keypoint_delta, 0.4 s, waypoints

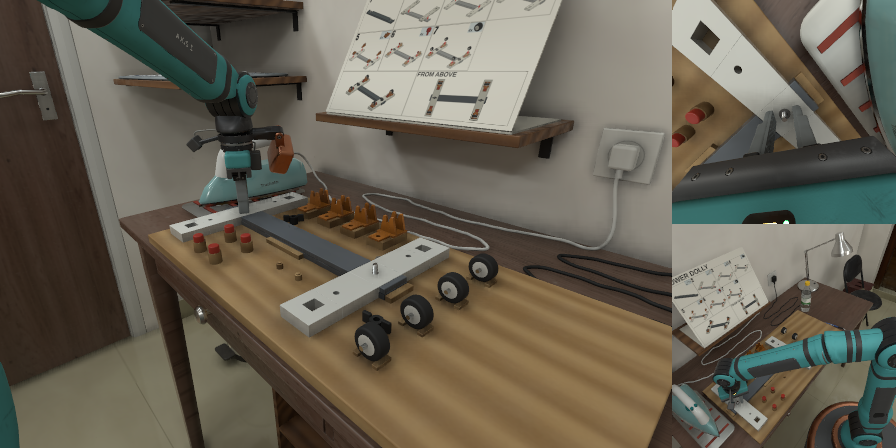R -203 276 788, 0 100 0, -21 0 98, 25. Camera 1084, -1 38 93, 100 2 0

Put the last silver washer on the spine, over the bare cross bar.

R502485499500501499502501499
